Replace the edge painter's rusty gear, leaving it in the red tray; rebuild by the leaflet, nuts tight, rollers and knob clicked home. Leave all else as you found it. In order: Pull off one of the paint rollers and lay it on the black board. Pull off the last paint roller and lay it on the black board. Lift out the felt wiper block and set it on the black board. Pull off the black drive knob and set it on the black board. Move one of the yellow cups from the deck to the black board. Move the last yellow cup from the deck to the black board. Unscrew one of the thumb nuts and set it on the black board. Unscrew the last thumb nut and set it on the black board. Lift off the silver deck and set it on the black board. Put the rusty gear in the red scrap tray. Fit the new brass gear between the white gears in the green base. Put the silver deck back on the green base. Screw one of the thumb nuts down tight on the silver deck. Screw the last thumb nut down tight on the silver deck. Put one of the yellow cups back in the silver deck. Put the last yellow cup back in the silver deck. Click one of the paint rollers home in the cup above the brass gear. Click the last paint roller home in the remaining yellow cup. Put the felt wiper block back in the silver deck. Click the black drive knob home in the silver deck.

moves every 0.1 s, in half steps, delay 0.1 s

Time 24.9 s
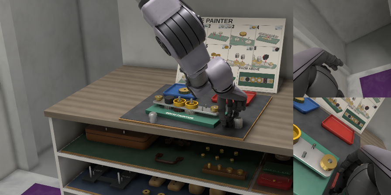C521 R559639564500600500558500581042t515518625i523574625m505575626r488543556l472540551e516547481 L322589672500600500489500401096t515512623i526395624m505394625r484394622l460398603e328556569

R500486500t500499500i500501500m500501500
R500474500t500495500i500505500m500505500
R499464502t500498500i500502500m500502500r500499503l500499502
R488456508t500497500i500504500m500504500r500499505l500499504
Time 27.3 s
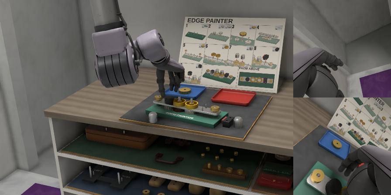C521 R512624597500600500558500582049t515514625i523579626m505579626r489540566l473538559e478569498 L322589672500600500489500401096t515512623i526395624m505394625r484394622l460398603e328556569

R500528500t500504499m500498499
R502520501t501518496i499491498m500491497r500501498l500500499
R502510501t500502500i500497500m500497500r500501500l500500501
R500504500t500501501i500496500m500497501l500500501
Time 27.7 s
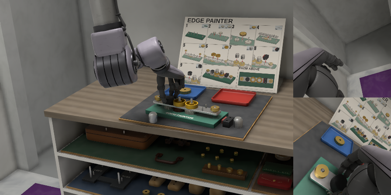C521 R512629596500600500558500582029t515526623i523571625m505571624r489540565l473538559e478569498 L322589672500600500489500401096t515512623i526395624m505394625r484394622l460398603e328556569

Rt500503500m500499500
R500500500t502523493i499489497m500490496r500500498l500500498
Rt504537485i499481494m500482493r500500497
Rt504537483i498480494m500481493r500500497l500500497
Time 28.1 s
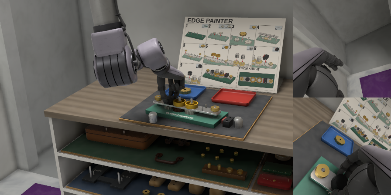C521 R512630596500600500558500581025t515528623i522569625m505569624r489541565l473538559e478569498 L322589672500600500489500401096t515512623i526395624m505394625r484394622l460398603e328556569

Rt504537483i498479493r500500497
R502498501m500481493r500500497l500500498
Rm500481492r500500497l500500498
R502496501r500500497l500500498
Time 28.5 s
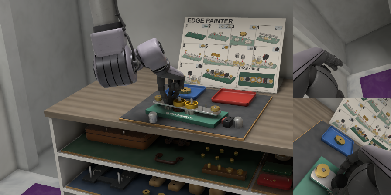C521 R512629597500600500558500581024t515529623i522568625m505568624r489541561l473538556e478569499 L322589672500600500489500401096t515512623i526395624m505394625r484394622l460398603e328556569

R502494501
R502490501r500501497l500501498
R502488501
R503490499
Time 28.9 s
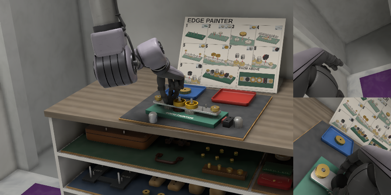C521 R512628597500600500558500581024t515529623i522567625m505568624r488541557l473538553e478569498 L322589672500600500489500401096t515512623i526395624m505394625r484394622l460398603e328556569

R502494501r500501499l500501498
R502494501
R502494501
R503488499
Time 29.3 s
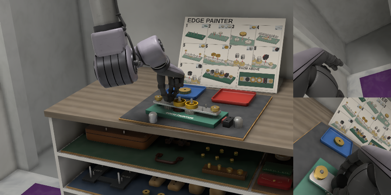C521 R512627597500600500558500582024t514529623i522567625m505568624r488543556l472539551e478569498 L322589672500600500489500401096t515512623i526395624m505394625r484394622l460398603e328556569

R500480500
R493470508
R482466519
R464472538
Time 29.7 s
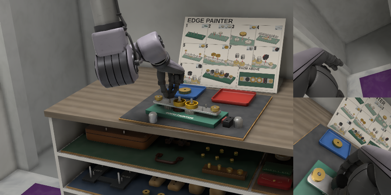C521 R512622597500600500558500581024t514529623i522567625m505568624r488543556l472540551e477569499 L323589672500600500489500401096t515512623i526395624m505394625r484394622l460398603e328556569

R448488551
R438514560
R441536559
R455556545
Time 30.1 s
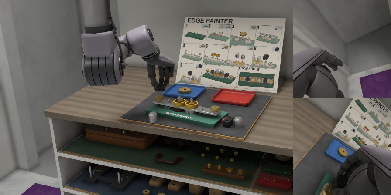C521 R501622608500600500558500581023t514529623i522566624m505568624r488543556l472540551e464571511 L322589672500600500489500401096t515512623i526395624m505394625r484394622l460398603e328556569

R471564532t506537482i499482494l500501499
R483562515
R493548506
R497534501
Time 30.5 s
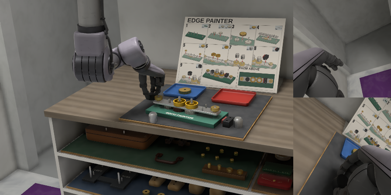C521 R496633614500600500558500581023t514529623i522566624m505568624r488543556l472540551e461571516 L322589672500600500489500401096t515512623i526395624m505394625r484394622l460398603e328556569

R500524500
R500516500
R500510500
hold
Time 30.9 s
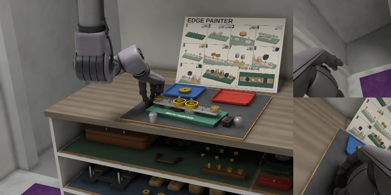C521 R496639614500600500558500581023t514529623i522566625m505568624r488543556l472540550e462571517 L322589672500600500489500401096t515512623i526395624m505394625r484394622l460398603e328556569

hold
hold
R500502500t503520493i499490497m500490496
Rt500499500i500499500m500499500
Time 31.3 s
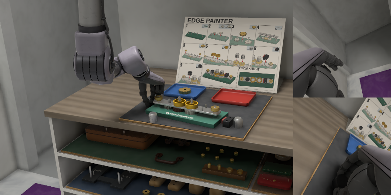C521 R496639614500600500558500582023t514529623i522566625m505568624r488543556l472540550e462571517 L322589672500600500489500401096t515512623i526395624m505394625r484394622l460398603e328556569

Ri500501500m500501500
hold
Rt500501500i500501500m500501500
Ri500501500m500501500
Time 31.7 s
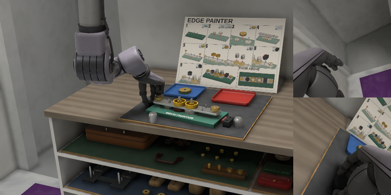C521 R496639614500600500558500582028t514526624i522568625m505570625r488543556l472540550e462571518 L322589672500600500489500401096t515512623i526395624m505394625r484394622l460398603e328556569

R500494500t500496500i500505500m500505500
R500484500t501491500i501509500m500507500r500498505l500499504
R500472500i501507500r500499505l500499505
R503464499t501497501i500502501m500502501r500499505l500499504
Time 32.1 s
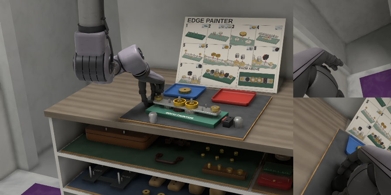C521 R496636614500600500558500582042t515519624i523576625m505577625r488541560l472539554e462571517 L322589672500600500489500401096t515512623i526395624m505394625r484394622l460398603e328556569

R509452493t500497501i500503501m500503501r500499505l500499504
R519442484t500495500i500505500m500505500r500499505l500499504
R542440465i500504500m500503500l500499503
R561446447i500501500l500499502
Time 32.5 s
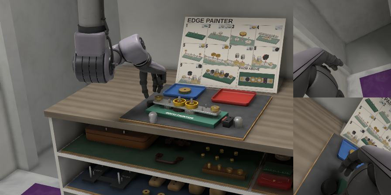C521 R500626611500600500558500581051t515514624i524580625m505581625r489540566l473538558e464571512 L322589672500600500489500401096t515512623i526395624m505394625r484394622l460398603e328556569

R576460431t500499500m500499500
R577476429
R570488437
R558498450
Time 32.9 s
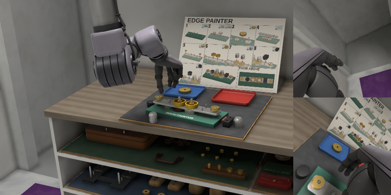C521 R515619596500600500558500582052t515513624i523580626m505580625r489540566l473538559e482568497 L322589672500600500489500401096t515512623i526395624m505394625r484394622l460398603e328556569

R542506465
R528510477
R513508488
hold
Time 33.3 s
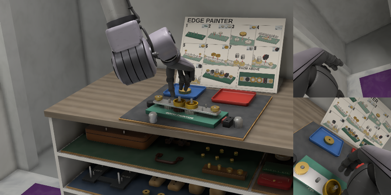C521 R521621591500600500558500582052t515513624i523580626m505580625r489540566l473538559e490564491 L322589672500600500489500401096t515512623i526395624m505394625r484394622l460398603e328556569

hold
hold
R498508499
R498518499
R498528499
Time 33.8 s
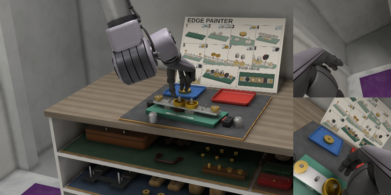C521 R521622591500600500558500582052t515513624i523580626m505580625r489540566l473538559e490565491 L322589672500600500489500401096t515512623i526395624m505394625r484394622l460398603e328556569

R500532500
R500530500
R500524500t500502500i500498500m500498500
R500514500t500505500i500495500m500495500
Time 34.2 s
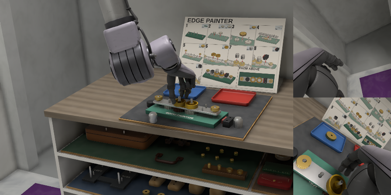C521 R521628591500600500558500582052t515513624i523580626m505580625r489540566l473538559e488566492 L322589672500600500489500401096t515512623i526395624m505394625r484394622l460398603e328556569

R500508500i500495500m500495500
Rt500505500i499495500m500495500
Rt500504500i499494500m500495500
Rt500504500i500499500m500500499
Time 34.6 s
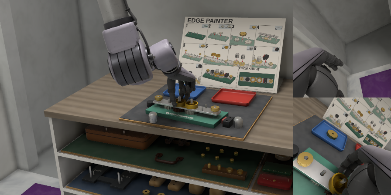C521 R521630591500600500558500582041t515519624i523574626m505575625r489540566l473538559e487566493 L322589672500600500489500401096t515512623i526395624m505394625r484394622l460398603e328556569

Rt501500500i500498500m500499500
R500500500t501507499i500495499m500496499r500500499l500500499
R502500501t501514497i499491498m500491498r500500497l500500497
Rt501518496i499489497m500490497
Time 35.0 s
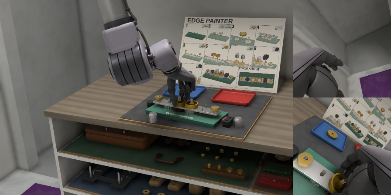C521 R521630591500600500558500582038t515520624i523573626m505573625r489540565l473538558e487566493 L322589672500600500489500401096t515512623i526395624m505394625r484394622l460398603e328556569

Ri499490498r500500497l500500498
Rt501518496i499490498m500490497r500500497l500500498
Rl500500498
R500496500r500500497l500500498
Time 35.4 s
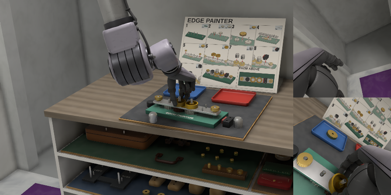C521 R521630591500600500558500582037t515521624i523572625m505573625r489540561l473538555e487566493 L322589672500600500489500401096t515512623i526395624m505394625r484394622l460398603e328556569

R500492500
R501484498r500501497l500501498
R501474498
R501464498
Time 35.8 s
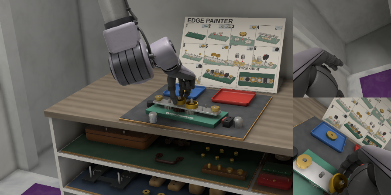C521 R521626591500600500558500582037t514521624i523572625m505573625r488541557l473538553e488565492 L322589672500600500489500401096t515512623i526395624m505394625r484394622l460398603e328556569

R504456501t502518496r500501499l500501498
R519462516
R536474533
R553492551
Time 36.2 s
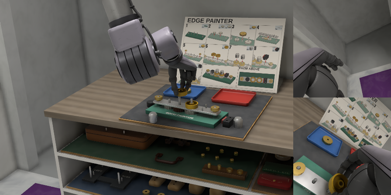C521 R525619594500600500558500582037t514521624i523572625m505573625r488542557l472539551e494564494 L322589672500600500489500401096t515512623i526395624m505394625r484394622l460398603e328556569

R562510556
R562528556
R557542552
R544556541
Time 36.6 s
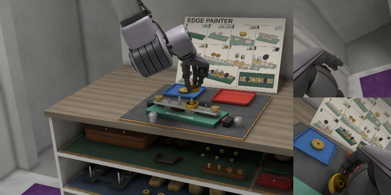C521 R536623604500600500558500582037t514521624i523572625m505573625r488542556l472539551e500564504 L323589672500600500489500401096t515512623i526395624m505394625r484394622l460398603e328556569

R530562527
R516558513
R506546507
R499534502
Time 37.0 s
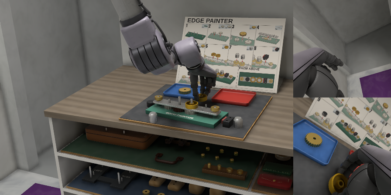C521 R542635609500600500558500582037t514521624i523572625m505573625r488542556l472539551e498566516 L322589672500600500489500401096t515512623i526395624m505394625r484394622l460398603e328556569

R498524499
R500514500
R500510500
hold
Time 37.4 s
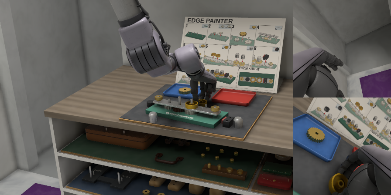C521 R542639609500600500558500582037t514521624i523572625m505573625r488542556l472539551e497566517 L322589672500600500489500401096t515512623i526395624m505394625r484394622l460398603e328556569

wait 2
R500502500t502514498i499493499m500493499r500501499l500501500
Rt501505500i500498500m500498500r500501500
Rt500499500i500501500m500501500r500499500l500499500
Rr500499501l500499500
R501498498i500501500m500501500
R501490498t500499500i500501500m500501500
R500480500t500497500i500503500m500503500
